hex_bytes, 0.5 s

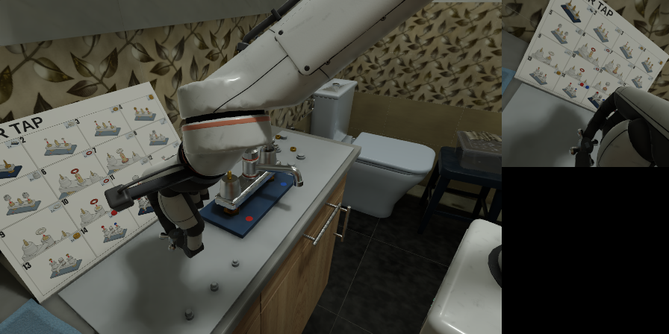R -131 361 363, -1 100 1, -64 -1 77, 11, tips 25 43 155, 25 86 157, 9 64 89, -15 60 80, -31 60 72. Base. Camera 453, -1 52 86, 100 2 0

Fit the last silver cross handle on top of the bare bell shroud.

5A391B6C08268093BCFFF800800800800800800800800800800800800800800800800800800
